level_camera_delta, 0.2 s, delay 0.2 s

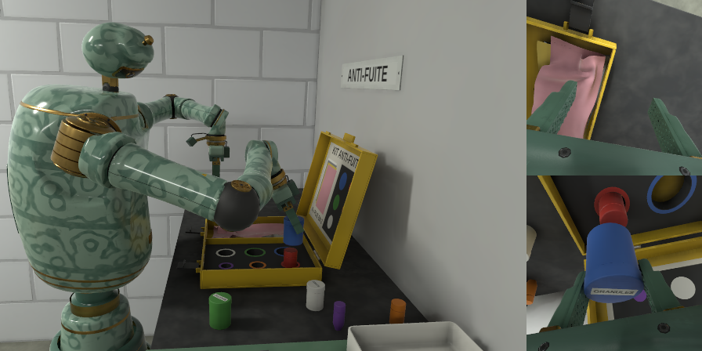R 96 360 1004, 46 88 5, -13 1 99, 53. L -154 323 1335, -1 100 0, -16 0 99, 80. Base. Camera 1328, 1 22 97, 100 -2 0

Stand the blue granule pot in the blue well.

R486508570500500500495 L500500500500500500500 B500500500
